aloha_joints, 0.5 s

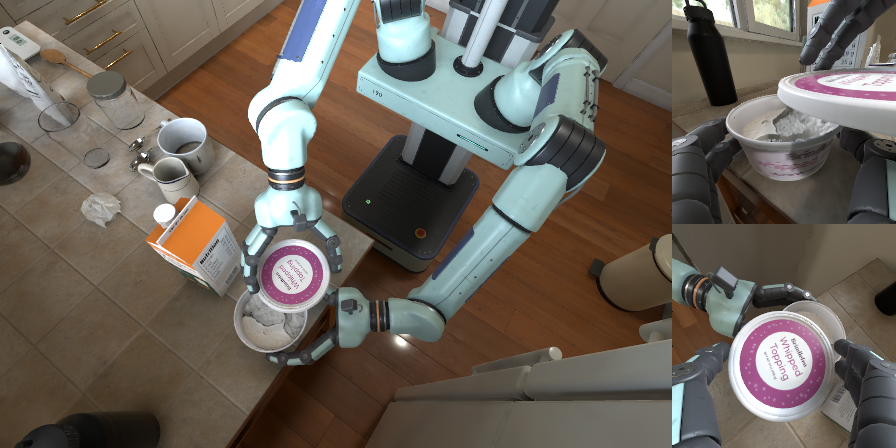R joints -32 50 -30 77 23 40 17, 798 -4 1009, 45 35 -82, 75 -65 13, 137, tips 0 -81 177, 15 76 179, -15 81 177. L joints 0 68 -10 69 86 65 -70, 873 15 932, 57 -81 -14, -82 -58 0, 119, tips 0 74 177, 15 -69 178, -15 -65 178. Torso joints 488. Camera 947 168 1651, -39 -23 -89, -57 82 4
[-0.006, 1.183, -0.172, 1.210, 1.497, 1.131, -1.230, 0.78, 0.000, 0.074, 0.177, 0.015, -0.069, 0.178, -0.015, -0.065, 0.178, -0.561, 0.867, -0.527, 1.337, 0.395, 0.693, 0.299, 0.90, 0.000, -0.081, 0.177, 0.015, 0.076, 0.179, -0.015, 0.081, 0.177, 0.488]

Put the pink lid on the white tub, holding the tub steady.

[-0.006, 1.183, -0.171, 1.209, 1.496, 1.133, -1.231, 0.69, 0.000, 0.071, 0.177, 0.015, -0.064, 0.179, -0.015, -0.064, 0.178, -0.540, 1.095, -0.640, 0.996, 0.379, 0.784, 0.527, 0.80, 0.000, -0.078, 0.177, 0.015, 0.076, 0.179, -0.015, 0.075, 0.179, 0.489]
